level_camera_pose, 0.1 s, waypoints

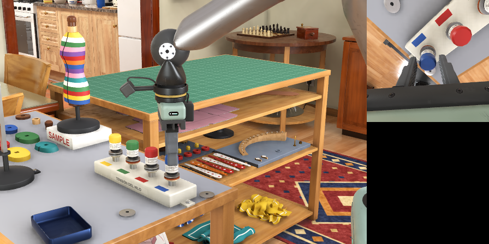R -26 370 995, 0 100 0, -12 0 99, 38. Base. Camera 465, 0 29 96, 100 0 0
R493593499500600500488500599038 B500500500

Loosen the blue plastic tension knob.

R494593499500600500488500599004
